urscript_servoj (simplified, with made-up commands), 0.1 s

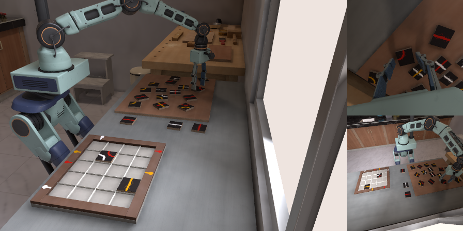R joints -35 67 -19 50 19 66 47, 625 313 48, 0 0 -100, -46 -89 0, 70. Torso joints 355. Base. Camera 761 -1087 573, -17 88 -45, 98 19 2
servoj([-0.6183, 1.1642, -0.3279, 0.8700, 0.3298, 1.1506, 0.8196])
rq_move(125)
set_torso([0.355])
set_base([0.000, 0.000, 0.0000])

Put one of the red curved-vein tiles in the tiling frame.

servoj([-0.6143, 1.1770, -0.3243, 0.8672, 0.3337, 1.1452, 0.8240])
